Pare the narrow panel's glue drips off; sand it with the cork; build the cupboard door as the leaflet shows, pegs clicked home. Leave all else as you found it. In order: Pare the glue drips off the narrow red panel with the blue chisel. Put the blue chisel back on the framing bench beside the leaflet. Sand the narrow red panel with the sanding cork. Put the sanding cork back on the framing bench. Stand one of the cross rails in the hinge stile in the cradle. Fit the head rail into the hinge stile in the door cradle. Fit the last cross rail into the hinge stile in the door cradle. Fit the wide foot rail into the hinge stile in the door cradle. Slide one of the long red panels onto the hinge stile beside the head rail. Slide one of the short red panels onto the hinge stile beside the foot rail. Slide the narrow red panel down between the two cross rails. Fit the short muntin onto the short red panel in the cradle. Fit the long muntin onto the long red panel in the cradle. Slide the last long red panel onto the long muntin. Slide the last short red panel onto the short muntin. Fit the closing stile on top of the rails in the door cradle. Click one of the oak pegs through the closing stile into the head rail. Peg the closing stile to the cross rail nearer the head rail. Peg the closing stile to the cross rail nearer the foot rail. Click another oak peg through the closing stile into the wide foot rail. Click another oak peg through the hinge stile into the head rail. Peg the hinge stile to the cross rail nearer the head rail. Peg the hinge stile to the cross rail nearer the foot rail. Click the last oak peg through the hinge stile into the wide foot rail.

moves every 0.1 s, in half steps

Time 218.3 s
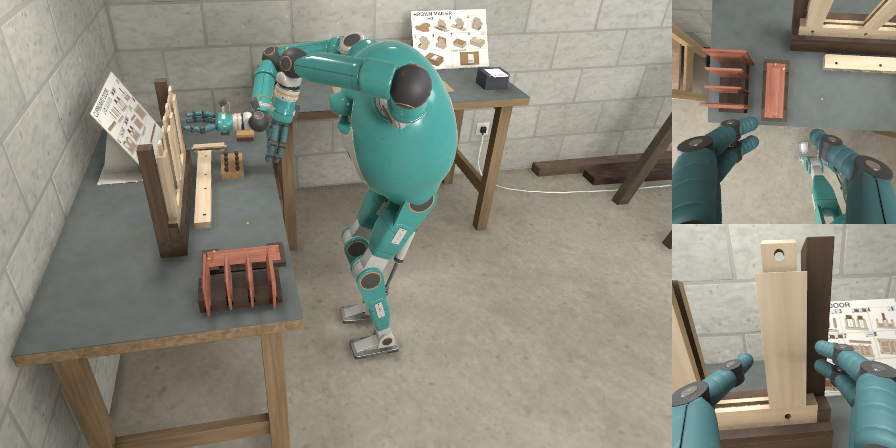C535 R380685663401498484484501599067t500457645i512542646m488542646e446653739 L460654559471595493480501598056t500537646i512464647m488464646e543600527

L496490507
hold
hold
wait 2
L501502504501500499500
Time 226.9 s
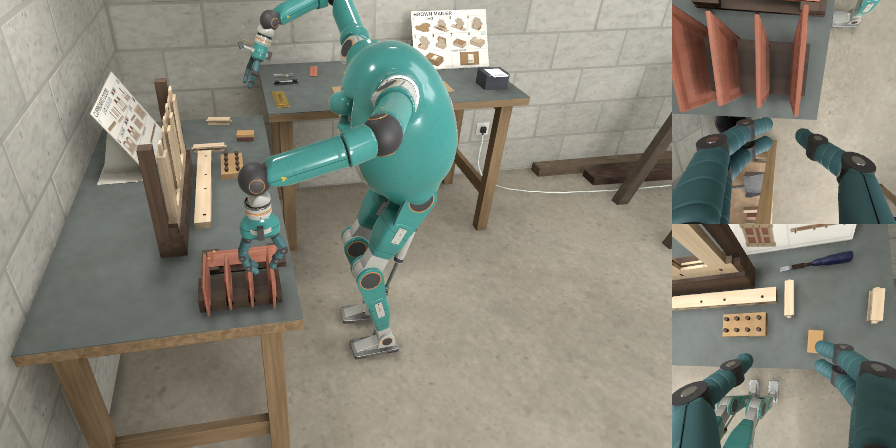C535 R424672731466592480478513597068t500457645i512542646m488542646e504603784 L460697492501600500598499520025t500521645i512480647m488480646e529625518

R526494539528512485500
R516496529521508490500
R510496518511504494500
R504498507504502499500
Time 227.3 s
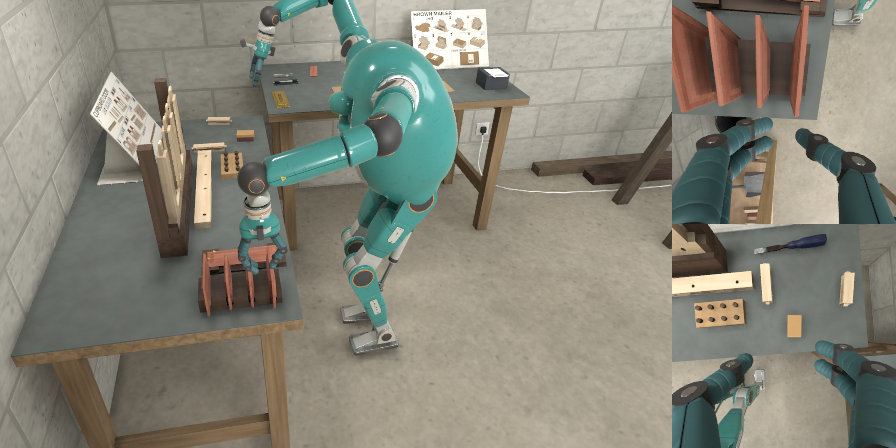C535 R427671737471596494483501599068t500457645i512542646m488542646e504602784 L460697492501600500598499519025t500521645i512480647m488480646e529625518

R501500501
hold
hold
B502499500
B509494500
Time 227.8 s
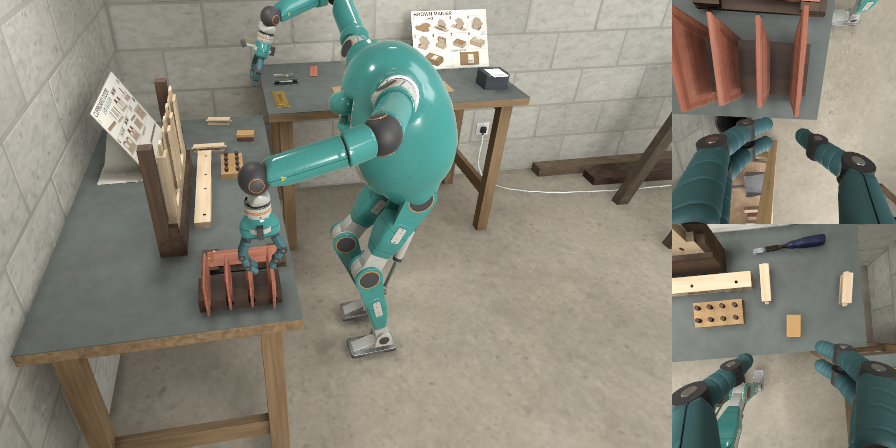C535 R427671737471596494484501599068t500457645i512542646m488542646e503602784 L460697492501600500598500519025t500521645i512480647m488480646e528625518

B519486501
B530479501
B538473501
B543470501
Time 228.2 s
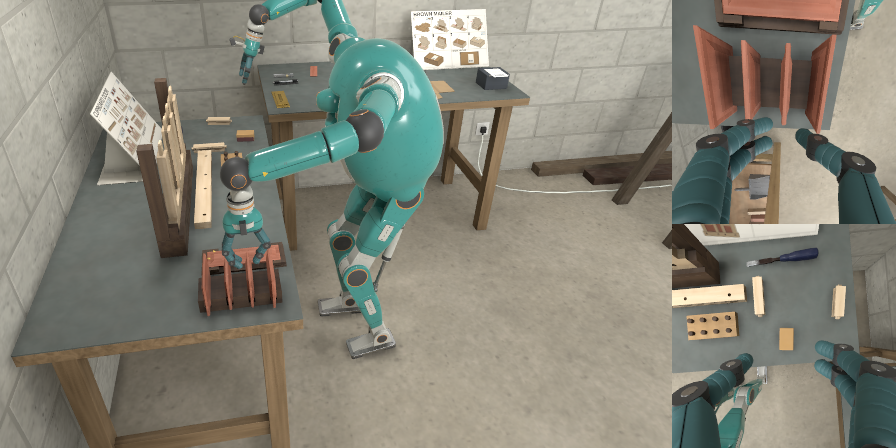C535 R413671742471596494483501599068t500457645i512542646m488542646e490602790 L447697498500600500598500520025t500521645i512480647m488480646e515625524

B544469502
B543470502
B537474501
B530479501
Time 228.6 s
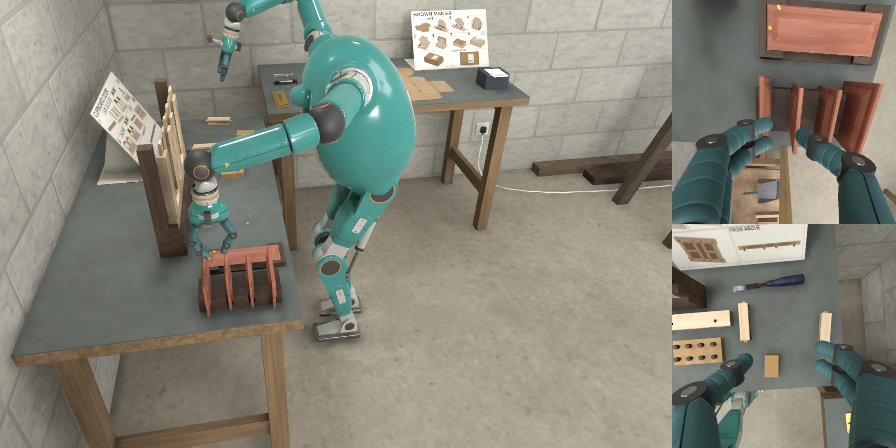C535 R391671751471596494483501599068t500457645i512542646m488542646e468602799 L426697507501600500598499520025t500521645i512480647m488480646e495625533

B520486501
B509494500
hold
hold
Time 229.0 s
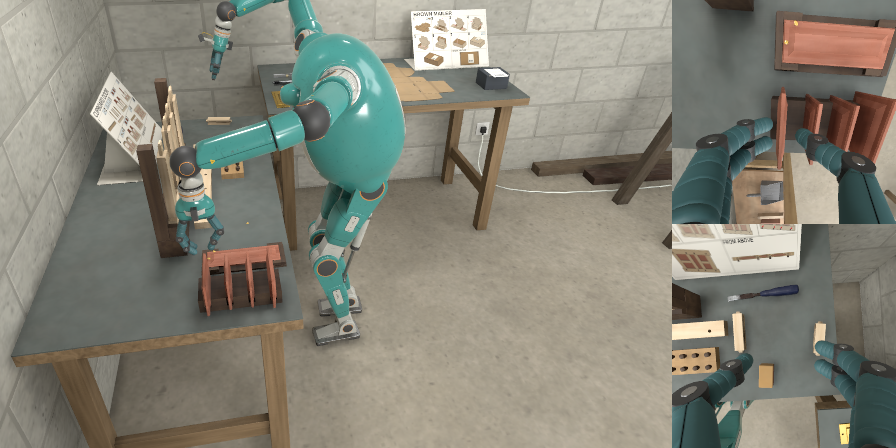C535 R385671754472596494483501598068t500457645i512542646m488542646e462602802 L420697509501600500598499520025t500521645i512480647m488480646e489625536

hold
hold
hold
hold
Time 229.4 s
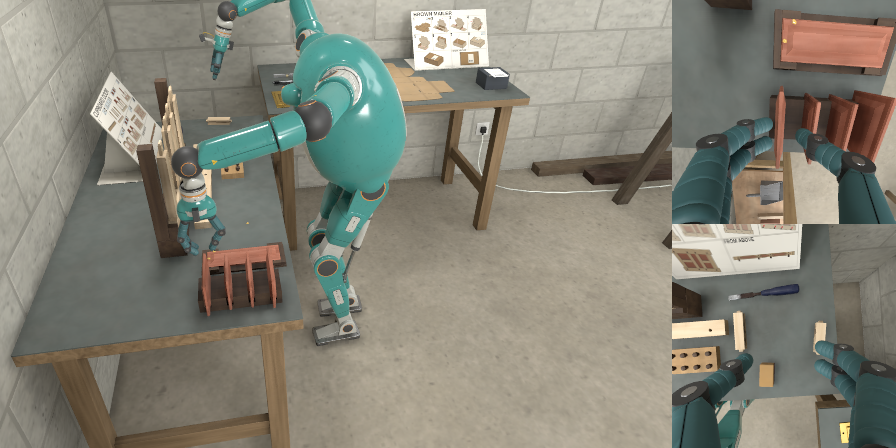C535 R386671754471596494483501598068t500457645i512542646m488542646e462602801 L420697509501600500598499520025t500521645i512480647m488480646e489625536

hold
L497514494499502501500
L491528492500502503500
L494534494
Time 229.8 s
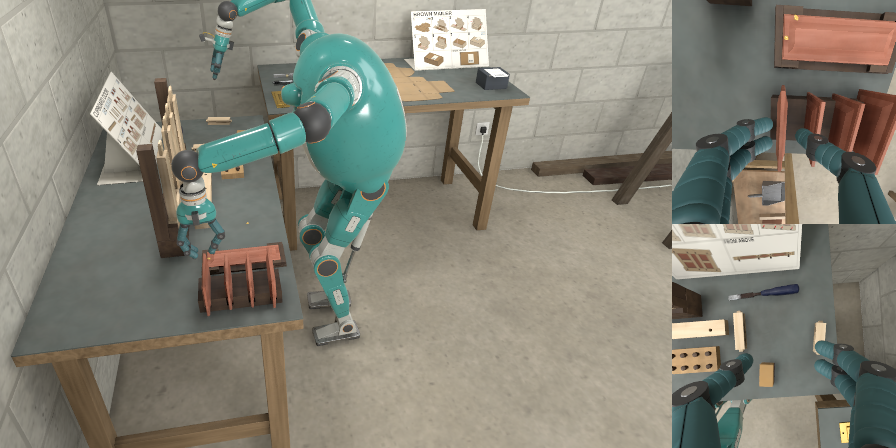C535 R386671754471596494483501599068t500457645i512542646m488542646e462602802 L419700508500600500598500519025t500521645i512480647m488480646e488627536

L500534497
L501536499
L500538500
L499538499
